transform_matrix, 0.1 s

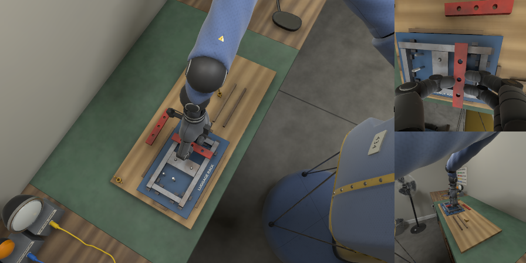R 629 40 70, 3 17 -99, -19 -97 -17, 16, tips 0 -21 159, 15 18 160, -15 18 160. Base. Camera 470 321 992, 16 -33 -93, -95 -32 -5
matrix: 0.982 -0.188 0.030 0.629 -0.191 -0.967 0.168 0.040 -0.002 -0.171 -0.985 0.070; gripper: 0.016; thumb: 0.000 -0.021 0.159; index: 0.015 0.018 0.160; middle: -0.015 0.018 0.160
base: 0.000 0.000 0.000

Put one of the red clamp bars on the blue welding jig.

matrix: 0.982 -0.189 0.031 0.629 -0.191 -0.967 0.169 0.039 -0.002 -0.172 -0.985 0.064; gripper: 0.002; thumb: 0.000 -0.007 0.149; index: 0.015 0.007 0.154; middle: -0.015 0.007 0.155
